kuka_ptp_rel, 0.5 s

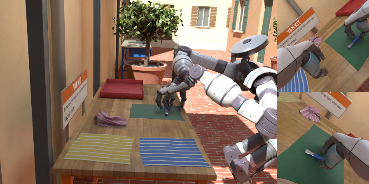R joints 143 20 -103 112 -116 80 -84, 705 110 893, 0 -1 -100, 100 1 0, 31, tips 21 32 153, 30 83 155, 6 83 154. L joints 92 72 -36 122 74 -81 28, 674 354 964, 0 1 -100, -97 24 0, 40, tips 21 -28 153, 30 -88 154, 6 -88 154. Torso joints 271. Base. Camera 881 1900 1459, 0 -97 -26, -100 -2 4

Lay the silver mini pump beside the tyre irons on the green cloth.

R: PTP_REL {A1 2.82, A2 2.06, A3 1.37, A4 0.76, A5 3.24, A6 0.78, A7 -1.84}
R: GRIP(33.1)
R: SET_index({index_x 0.0, index_y 1.1, index_z 0.0})
R: SET_middle({middle_x 0.0, middle_y 1.9, middle_z 0.0})
L: PTP_REL {A1 0.01, A2 -0.06, A3 -0.03, A4 -0.02, A5 -0.04, A6 -0.03, A7 0.01}
